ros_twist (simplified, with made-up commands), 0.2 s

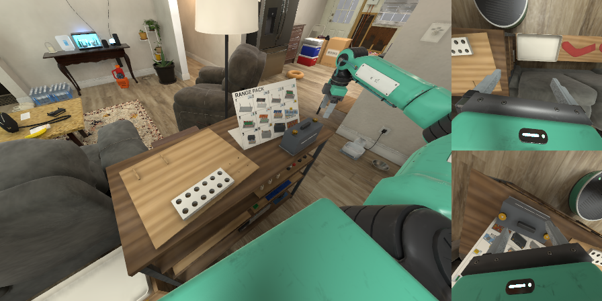R 475 -733 231, 0 0 -100, -72 69 0, 80. L 405 348 367, 0 0 -100, 0 100 0, 110. Base. Head -28 45. Camera 126 -39 602, 63 -33 -71, -46 -89 0

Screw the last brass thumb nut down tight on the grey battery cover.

finished: true
